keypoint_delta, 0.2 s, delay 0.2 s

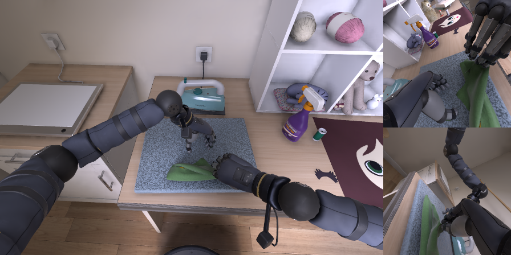R 83 504 247, -18 81 56, -89 -38 27, 0, tips 15 40 126, 21 53 126, 4 49 126, -12 47 122, -27 49 110. L 27 542 358, -7 98 -16, -94 -12 -32, 54, tips 16 -12 124, 21 -81 126, 4 -81 125, -13 -82 122, -27 -83 110. Base. Head 0 50. Camera 1368, 0 77 64, 100 0 0

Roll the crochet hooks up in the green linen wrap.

R500500500t502522492i499488495m501493496r500501500l499501500 L503514486512508523508496492t499497500i500502500m500501500r500500500l500500500 B500500500 E500499
